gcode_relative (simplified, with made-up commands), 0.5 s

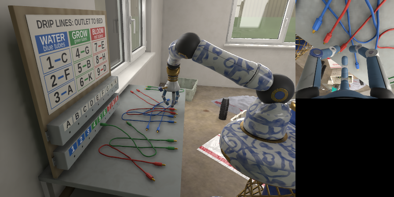R 284 -458 42, 0 1 -100, -6 -100 -1, 27, tips 0 -22 146, 19 11 145, -18 11 145. Base. Camera 608 530 529, -16 -90 -40, -98 18 0

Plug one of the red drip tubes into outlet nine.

G91 G1 X1.4 Y-1.5 Z-28.2 A0.0 B0.2 C-2.5 S18.9
M100 (thumb) 0.0 2.6 0.1
M100 (index) -3.3 -2.0 0.5
M100 (middle) 2.9 -1.9 0.3
